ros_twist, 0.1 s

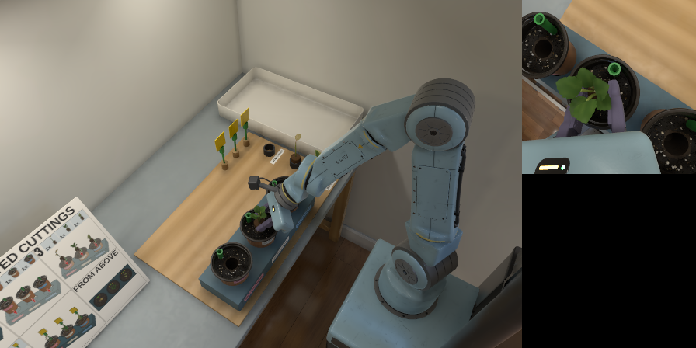R 453 112 928, 52 47 -72, 69 -72 3, 28. Base. Camera 114 556 1797, 37 -50 -78, -83 -55 -4

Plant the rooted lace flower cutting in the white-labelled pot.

twist: {linear: {x: -0.002, y: -0.003, z: -0.040}, angular: {x: 0.00, y: 0.00, z: 0.00}}
gripper: {position: 0.023}
cmd_vel: {linear: {x: 0.000, y: 0.000}, angular: {z: 0.00}}
